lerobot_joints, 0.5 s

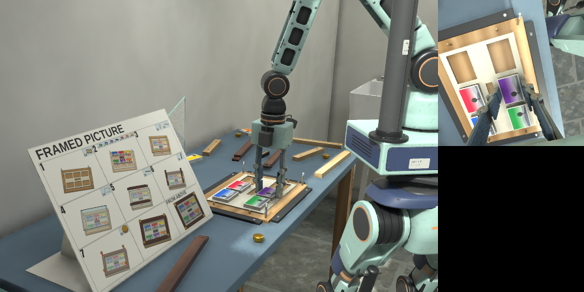R joints -81 35 2 127 -4 18 123, 81 373 35, 0 0 -100, -61 -79 0, 45. Torso joints 386. Base. Camera -1103 680 516, 95 -13 -29, -13 -99 2
{"j1.pos": -80.7, "j2.pos": 34.9, "j3.pos": 1.8, "j4.pos": 126.9, "j5.pos": -3.7, "j6.pos": 18.2, "j7.pos": 123.3, "grip.pos": 33, "t1.pos": 385.6, "forward.pos": 0.0, "left.pos": 0.0, "turn_left.pos": 0.0}

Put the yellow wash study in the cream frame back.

{"j1.pos": -80.7, "j2.pos": 34.9, "j3.pos": 1.8, "j4.pos": 126.9, "j5.pos": -3.7, "j6.pos": 18.2, "j7.pos": 123.3, "grip.pos": 44, "t1.pos": 385.6, "forward.pos": -0.2, "left.pos": 0.2, "turn_left.pos": 0.0}
